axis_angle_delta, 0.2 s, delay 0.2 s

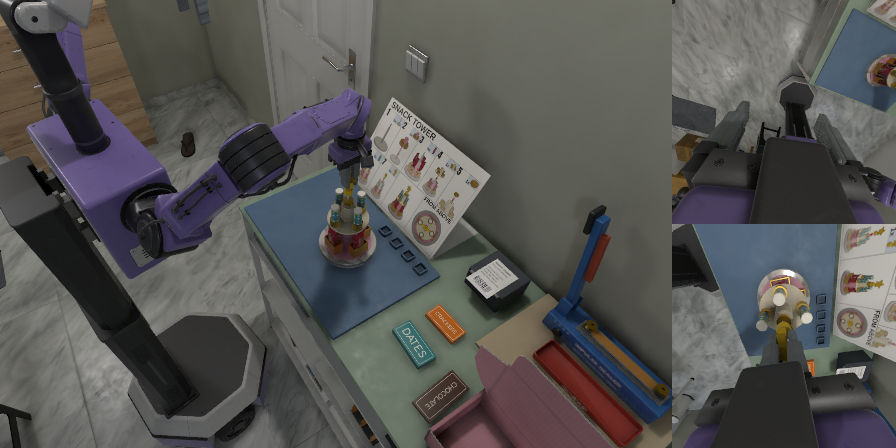R 505 -303 278, 0 0 -100, 99 -14 0, 13. L 443 226 543, 0 0 -100, 0 -100 0, 94. Base. Camera -56 -882 1056, 43 48 -76, 74 -67 0

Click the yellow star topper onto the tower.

right position: 0.0 -0.1 -0.4; rotation: -0.68 -0.72 0.10 0.3; gripper: 0.0
left position: 0.0 0.0 0.0
base: 0.0 0.0 0.0
